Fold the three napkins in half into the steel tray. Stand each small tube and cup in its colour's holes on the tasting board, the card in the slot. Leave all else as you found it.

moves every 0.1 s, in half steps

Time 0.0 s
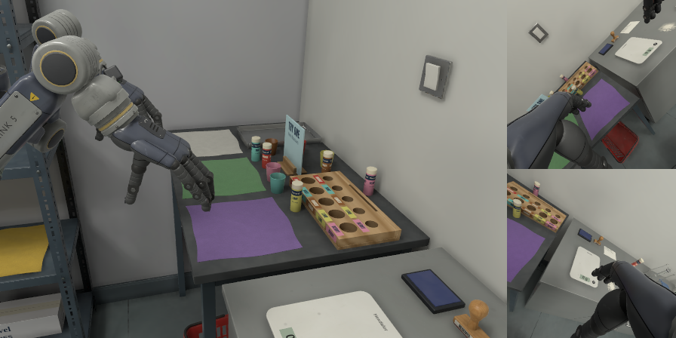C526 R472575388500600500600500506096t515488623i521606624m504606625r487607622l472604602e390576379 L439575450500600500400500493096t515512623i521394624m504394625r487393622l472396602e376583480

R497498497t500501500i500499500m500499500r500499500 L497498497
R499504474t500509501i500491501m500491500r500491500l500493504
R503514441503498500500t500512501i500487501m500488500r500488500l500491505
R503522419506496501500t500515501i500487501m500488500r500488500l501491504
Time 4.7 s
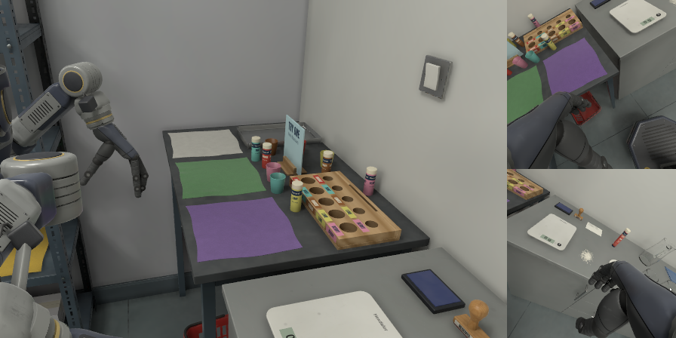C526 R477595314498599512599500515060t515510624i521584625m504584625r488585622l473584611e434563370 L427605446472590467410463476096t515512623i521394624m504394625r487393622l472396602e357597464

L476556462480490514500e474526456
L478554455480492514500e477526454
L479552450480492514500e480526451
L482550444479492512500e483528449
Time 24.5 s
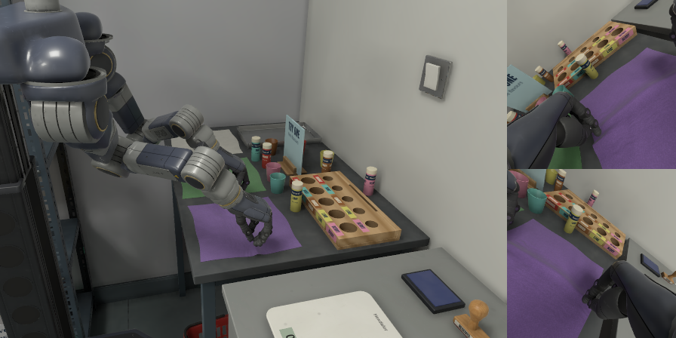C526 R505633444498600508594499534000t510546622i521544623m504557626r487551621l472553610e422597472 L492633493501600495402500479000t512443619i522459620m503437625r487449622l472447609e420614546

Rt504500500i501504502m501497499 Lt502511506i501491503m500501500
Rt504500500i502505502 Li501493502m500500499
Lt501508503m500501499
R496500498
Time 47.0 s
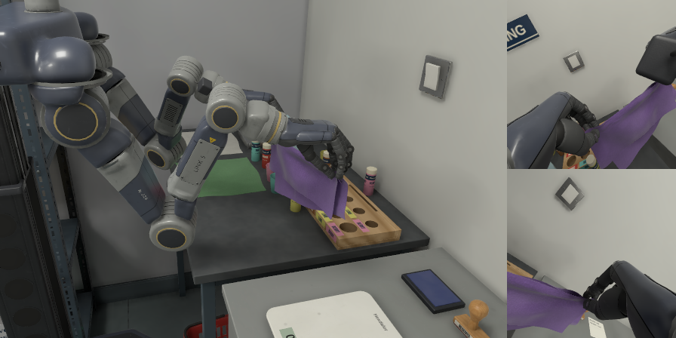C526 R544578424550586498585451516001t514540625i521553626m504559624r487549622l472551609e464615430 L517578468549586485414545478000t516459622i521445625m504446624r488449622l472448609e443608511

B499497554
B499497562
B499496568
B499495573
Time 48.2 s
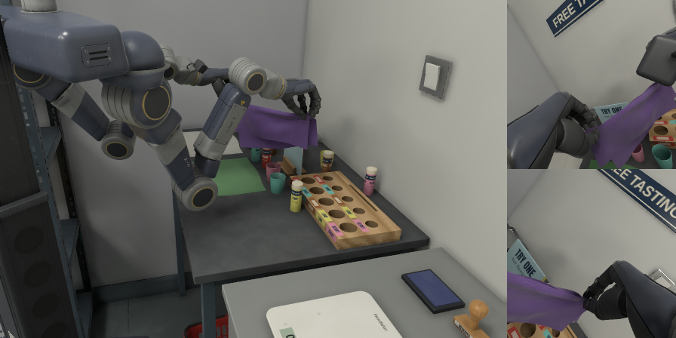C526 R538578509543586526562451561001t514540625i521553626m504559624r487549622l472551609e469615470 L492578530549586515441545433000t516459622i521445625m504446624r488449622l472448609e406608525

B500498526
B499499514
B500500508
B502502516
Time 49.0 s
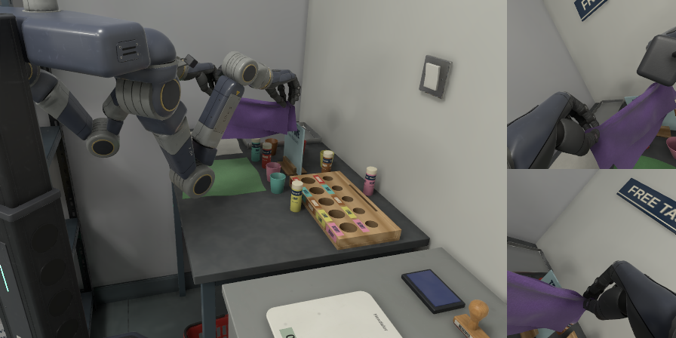C526 R525578538537586534549451572001t514540625i521553626m504559624r487549622l472551609e465615486 L476578550545586524455545423000t516459622i521445625m504446624r488449622l472448609e392608528

B508506562
B507505555
B505504543
B503502526
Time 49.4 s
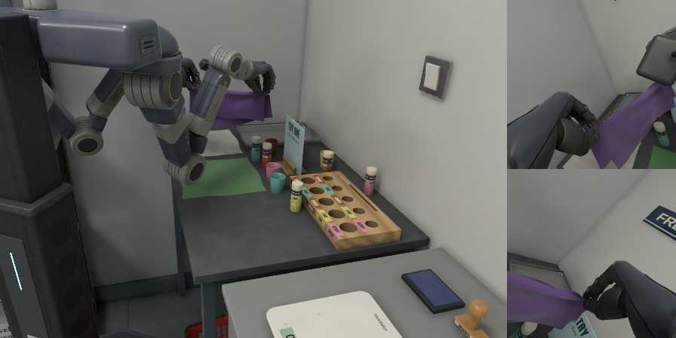C526 R509578562531586540536451579001t514540625i521553626m504559624r487549622l472551609e458615501 L458578566541586531468545417000t516459622i521445625m504446624r488449622l472448609e380608530

R499498496500500500500 B501500510
hold
R502500496
hold
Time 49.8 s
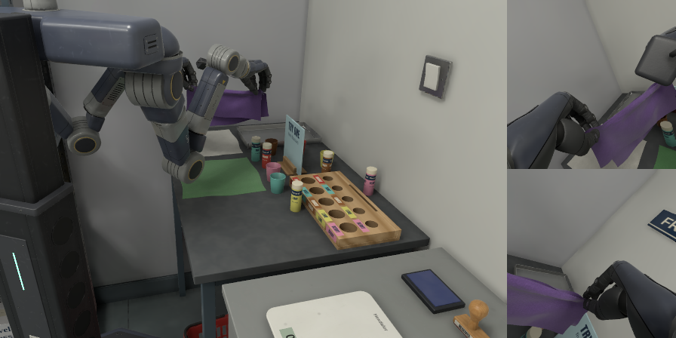C526 R507578564530586540535451580001t514540625i521553626m504559624r487549622l472551609e457615502 L456578567540586532470545416000t516459622i521445625m504446624r488449622l472448609e379608530

hold
hold
hold
hold
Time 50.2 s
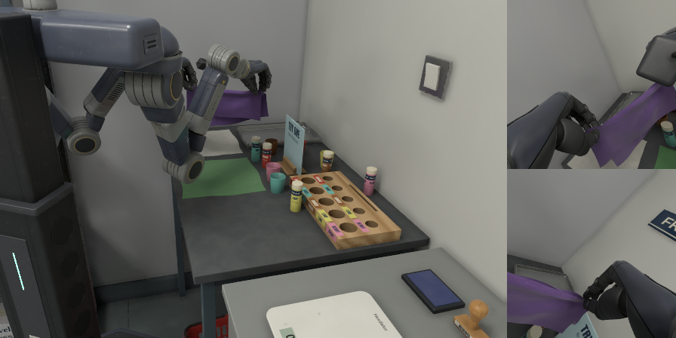C526 R507578564530586540535451580001t514540625i521553626m504559624r487549622l472551609e457615502 L456578567540586532470545416000t516459622i521445625m504446624r488449622l472448609e379608530

hold
hold
hold
hold
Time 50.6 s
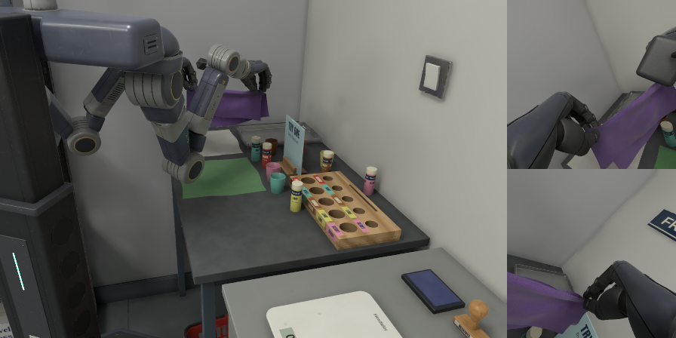C526 R507578564530586540535451580001t514540625i521553626m504559624r487549622l472551609e457615502 L456578567540586532470545416000t516459622i521445625m504446624r488449622l472448609e379608530

hold
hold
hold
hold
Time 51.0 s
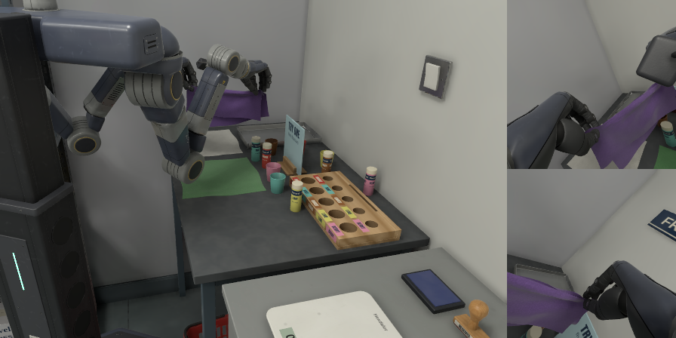C526 R507578564530586540535451580001t514540625i521553626m504559624r487549622l472551609e457615502 L456578567540586532470545416000t516459622i521445625m504446624r488449622l472448609e379608530

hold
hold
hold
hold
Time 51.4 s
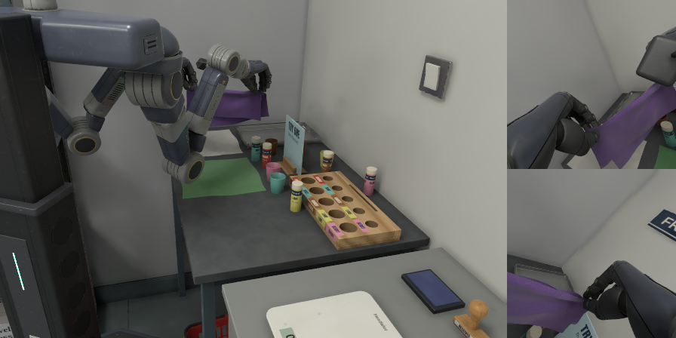C526 R507578564530586540535451580001t514540625i521553626m504559624r487549622l472551609e457615502 L456578567540586532470545416000t516459622i521445625m504446624r488449622l472448609e379608530

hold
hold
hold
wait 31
R508496519502500498500 L510496515502500498500
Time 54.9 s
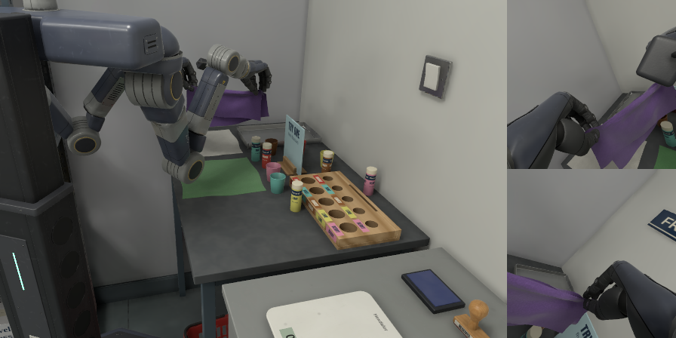C526 R507578564530586540535451580001t514540625i521553626m504559624r487549622l472551609e457615502 L456578567540586532470545416000t516459622i521445625m504446624r488449622l472448609e379608530

R521494540503500496500 L522496532505502495500
R526494549503500496500 L525496539505502493500
R524494549503500496500 L525494539505502493500
R524494545505500493500 L525492537505502493500
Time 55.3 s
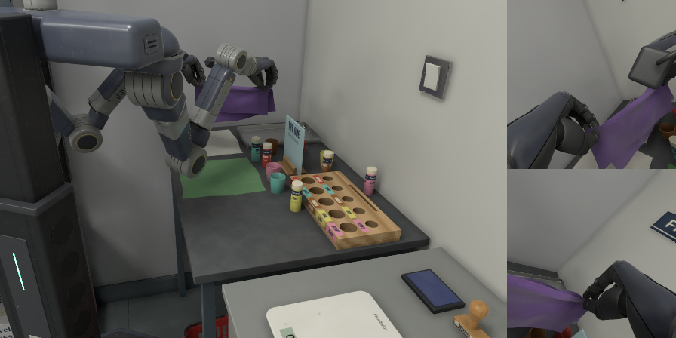C526 R513577575533584542533448579001t514540625i521553626m504559624r487549622l472551609e459613506 L463577576544583534470550418000t516459622i521445625m504446624r488449622l472448609e379606532

R524492545505500493500 L525492537505502493500
R524492545505500495500 L525494537507500493500
R526494545505500495500 L525494539507500493500
R526494547505500493500 L525494539505502493500
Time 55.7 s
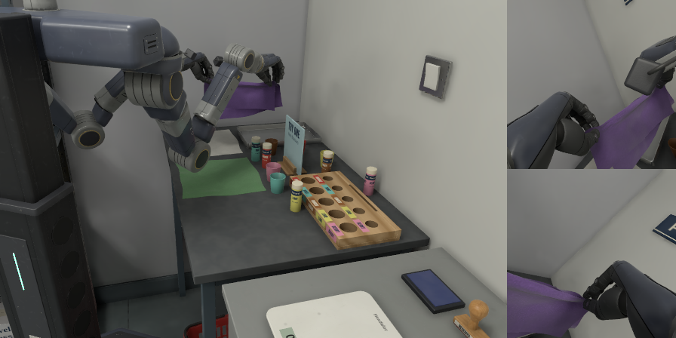C526 R519576586536582545531444577001t514540625i521553626m504559624r487549622l472551609e461610509 L469576585548579538472554421000t516459622i521445625m504446624r488449622l472448609e380604534

R524492547505498493500 L525494537505502493500
R524494545503498496500 L523492538505502493500
R524494545505500495500 L525492537507502493500
R524492547505500493500 L525494537507502493500
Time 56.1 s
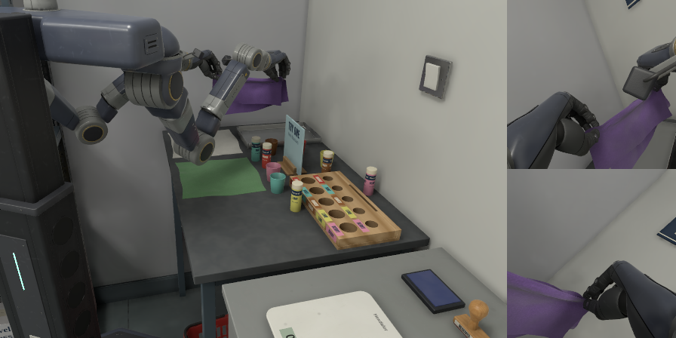C526 R525575597539579548528441575001t514540625i521552626m504559624r487549622l472551609e464606513 L475575594552576540473559424000t516459622i521445625m504446624r488449622l472448609e381601537

R524494547505500493500 L525494537505500493500
R524492545505500495500 L525494539505500491500
R524494545505500495500 L525492537505502493500
R524494545505500495500 L525492537505502493500
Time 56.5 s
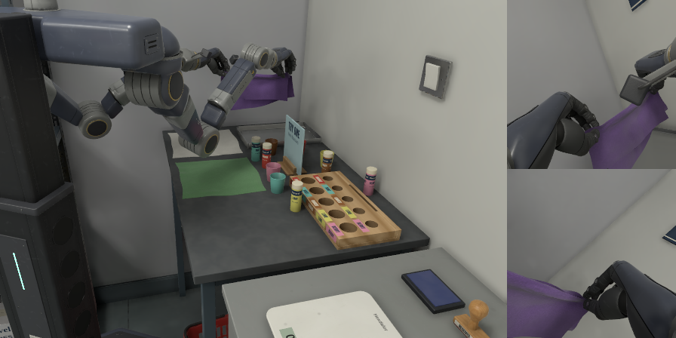C526 R531574608541576550526437574001t514540625i521552626m504559624r487549622l472551609e467602517 L481573603555572542475562426000t516459622i521445625m504446624r488449622l472448609e384598539

R524492547503500494500 L525492537507502493500
R524492547503500494500 L525494537507502493500
R524492545505500495500 L525494537505502493500
R524494545505500495500 L525492537505502493500
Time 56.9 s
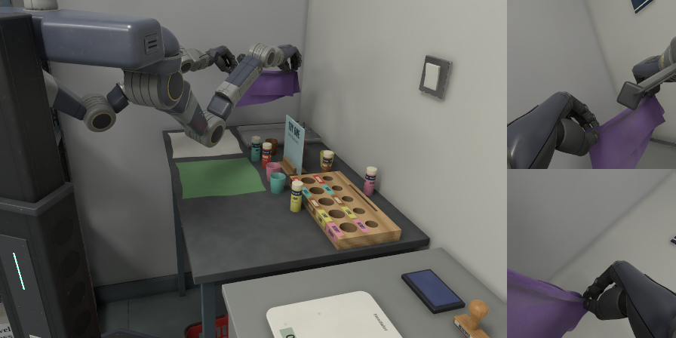C526 R537572619544573552524435572001t513540625i521552626m504559624r487549622l472551609e470596521 L488573612559568544477566429000t516459622i521445625m504446624r488449622l472448609e387593541

R524494545505500495500 L525492537507500493500e514470514
R524492545505500493500 L525492537507500493500
R523492543505500493500 L522492536505502493500
R518494534 L517494526503502494500
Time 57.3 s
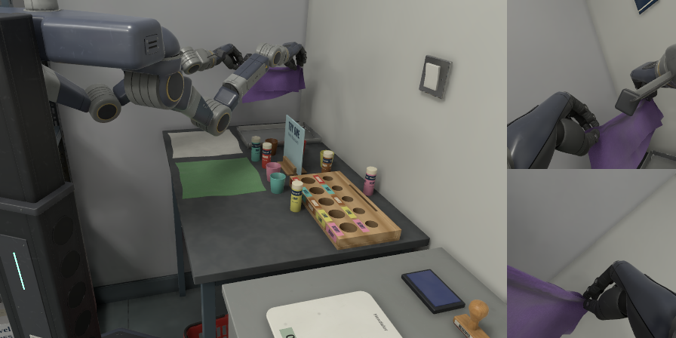C526 R543571629546570554521432570001t513540625i521552626m504559624r487549622l472551609e475588525 L494571621562563546480570432000t516459622i521445625m504446624r488449622l472448609e391586544

R511494523502500498500 L510494519503500496500
R508494517504500498500 L508494513503500496500
R508494517503500496500 L508494513
R508496517 L508496513502502498500
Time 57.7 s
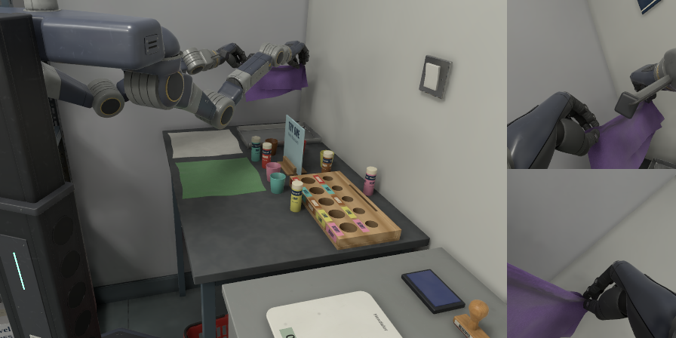C526 R546571634548568555520430569001t513540625i521552626m504559624r487549622l472551609e477583527 L497571625564561547481572433000t516459622i521445625m504446624r488449622l472448609e393582544

R508496519502500498500 L508496515504502498500
R508496519502500498500 L506496515504500498500
R508496517502500498500 L508494513501500496500
R510496517502500498500 L508494513501500496500
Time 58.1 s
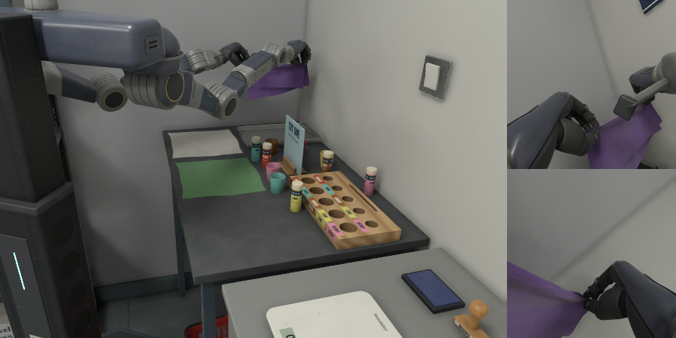C526 R548571639548567556519430568001t513540625i521552626m504559624r487549622l472551609e479578529 L499570628565559548482573434000t516459622i521445625m504446624r488449622l472448609e396577544

R508496515502500498500 L505496511
R503494508502500498500 L501496506502500498500
hold
hold
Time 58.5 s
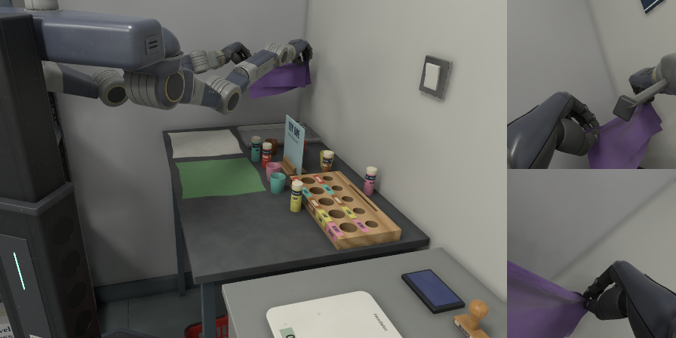C526 R550570641549567556518429568001t513540625i521552626m504559624r487549622l472551609e481574529 L501570630566558548483574435000t516459622i521445625m504446624r488449622l472448609e399574544

L493496495
hold
hold
hold
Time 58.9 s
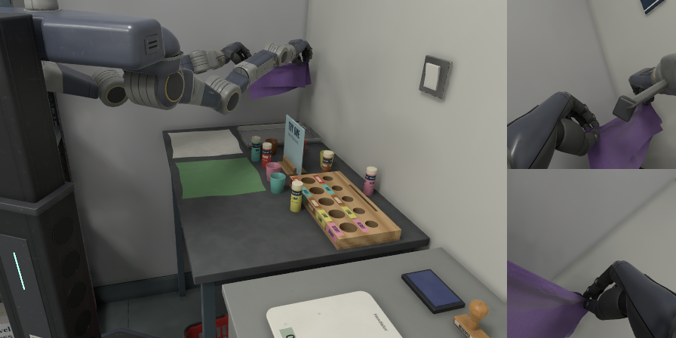C526 R550570641549567556518429568001t513540625i521552626m504559624r487549622l472551609e481574529 L501570630566558548483574435000t516459622i521445625m504446624r488449622l472448609e399574544

R496498497
R494496497
hold
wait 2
R498500496 L494498497
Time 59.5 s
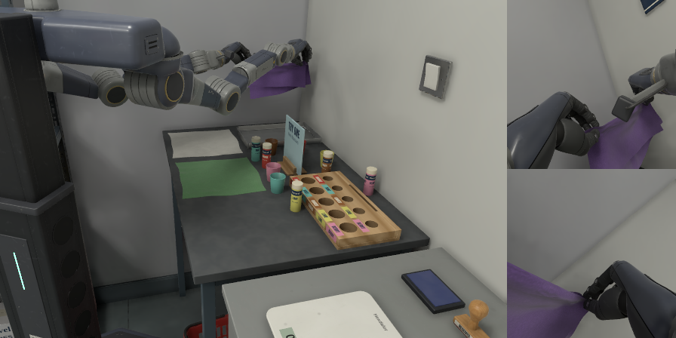C526 R549570641549567556518429568001t513540625i521552626m504559624r487549622l472551609e481574530 L501570630566558548483574435000t516459622i521445625m504446624r488449622l472448609e399574544

R498508496e498502502 L494506497e500504502
R498520496e498516502 L494520497e500518502
R496534497e502530502 L496534497e502532500
R498544498e502538500 L496544497e502540500
